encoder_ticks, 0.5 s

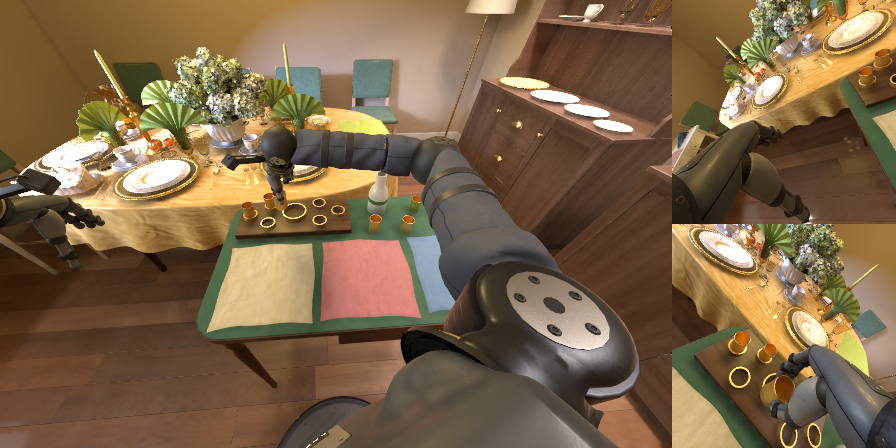R joints 86 47 -84 98 -126 80 -110, 626 -239 955, 0 0 -100, 95 -30 0, 31, tips 16 22 124, 24 68 126, 6 69 125, -10 42 56, -22 42 51. L joints -55 147 51 90 95 -43 41, 641 160 1023, 0 0 -100, -97 26 0, 96, tips 15 12 123, 21 -106 124, 4 -106 125, -13 -107 122, -28 -104 102. Torso joints 643. Base. Head -38 45. Camera 115 -50 1357, 56 -43 -71, -61 -79 0
3029,2577,1097,3159,610,2962,796,31,16,22,124,24,68,126,6,69,125,-10,42,56,-22,42,51,1418,3716,2630,3075,3133,1560,2515,96,15,12,123,21,-106,124,4,-106,125,-13,-107,122,-28,-104,102,643,0,0,2048,1617,2560

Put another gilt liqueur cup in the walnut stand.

3010,2470,1085,3032,589,2909,769,16,17,39,120,23,60,123,6,61,122,-10,43,56,-21,42,51,1418,3716,2630,3075,3134,1560,2515,96,15,12,123,21,-106,124,4,-106,125,-13,-107,122,-28,-104,102,643,0,0,2048,1616,2560
